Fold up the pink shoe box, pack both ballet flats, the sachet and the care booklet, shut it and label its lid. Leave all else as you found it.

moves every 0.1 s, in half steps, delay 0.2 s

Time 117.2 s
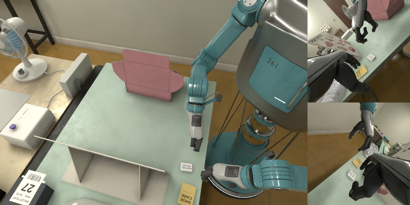C551 R536683349500600500487500401027t516518606i516576607m506543574e556658437 L550682311500600501593500464066t515493625i521413625m504412625e640654302

R479536460498498500500e484482473 L429534485
R482530465 L437530488
R486526471 L447526488498498502500
R489518479 L462518491
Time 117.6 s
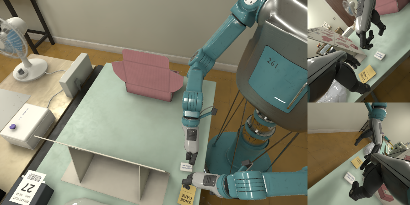C551 R531692339500600500488500401027t516518606i516576607m506543574e551653430 L533690307500600501593500464066t515493625i521413625m504412625e623649306

R493512487 L478510495
L490504497
R500502498 L496502500
R500500500500498500500
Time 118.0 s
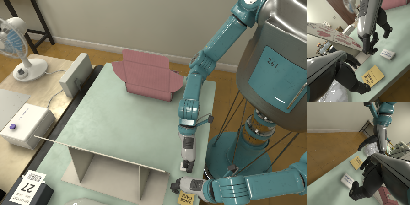C551 R529695335500600500488500401027t516518606i516576607m506543574e551652427 L526694305500600500594500465066t515493625i521413625m504412625e618647308

hold
hold
hold
L500528500
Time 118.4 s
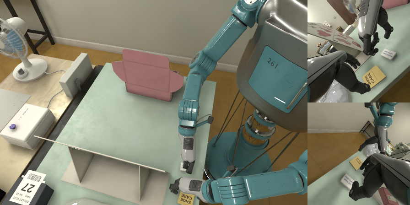C551 R529695335500600500489500401027t516518606i516576607m506543574e551652427 L526694305499600500594501465066t515493625i521413625m504412625e618647308

L500554500500502500500
L502546500
hold
hold
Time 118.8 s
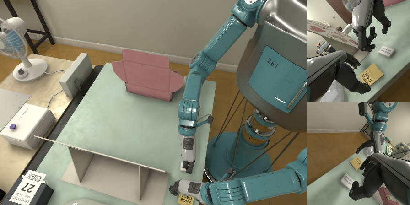C551 R529695335500600500489500401027t516518606i516576607m506543574e551652427 L526701305500600500593501464066t515493625i521413625m504412625e617647310

hold
R500538500500502500500 L500508500
R502572500500504500500 L500514500
R504576502 L500518500
